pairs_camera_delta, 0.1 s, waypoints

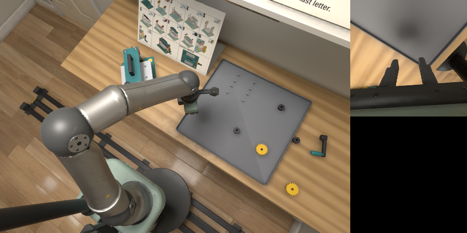R 67 -39 876, 13 29 95, 9 95 -30, 38. Base. Camera 958, -14 -29 -95

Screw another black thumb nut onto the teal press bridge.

position x=+106 y=+44 z=-2 rotation rx=-2.9 ry=-5.6 rz=-19.2 | base forward=+0 left=+0 turn_left=+0.0
